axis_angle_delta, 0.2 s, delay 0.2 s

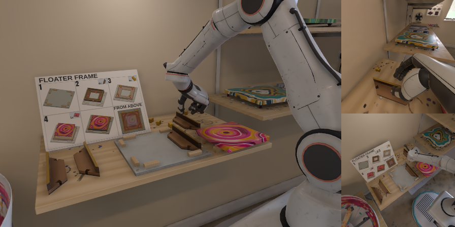R 756 -158 912, 53 -7 -84, -11 -99 1, 32, tips 21 40 177, 34 93 178, 9 93 178, -14 57 94, -30 55 85. Base. Camera -117 502 1240, 80 -52 -30, -55 -84 -2

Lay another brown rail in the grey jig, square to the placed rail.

position: 1.0 -0.7 -0.8; rotation: -0.02 -1.00 -0.02 0.7; thumb: 0.0 0.0 0.0; index: 0.0 0.0 0.0; middle: 0.0 0.0 0.0; ring: 0.0 0.0 0.0; little: 0.0 0.0 0.0
base: 0.0 0.0 0.0
